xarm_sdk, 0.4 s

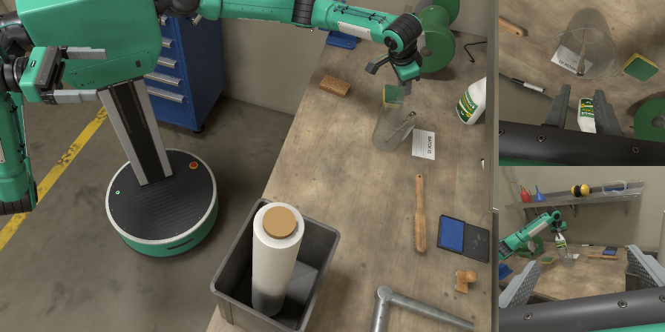R 455 -27 551, 33 94 -7, 95 -32 3, 110. L 533 767 273, 10 35 -93, -96 28 0, 29. Camera 1084 18 1046, -51 23 -83, 41 91 0
right.set_servo_cartesian([455.4, -26.6, 551.1, 159.3, -85.6, 91.7])
right.set_gripper_position(850)
left.set_servo_cartesian([533.2, 766.6, 273.1, 179.8, 21.5, -106.1])
left.set_gripper_position(226)

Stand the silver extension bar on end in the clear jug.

finish()
